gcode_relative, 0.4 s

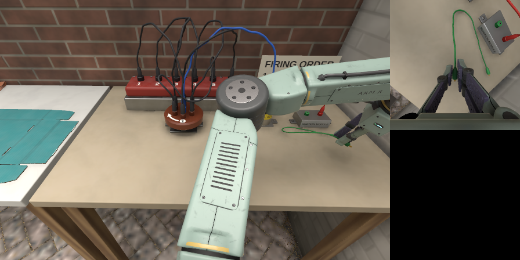R 669 -401 937, 33 9 -94, 78 -58 22, 10. Base. Camera 240 5 1308, 76 4 -64, 6 -100 0

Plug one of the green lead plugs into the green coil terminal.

G91 G1 X19.4 Y81.2 Z50.9 A15.7 B-19.6 C-18.3 S0.0
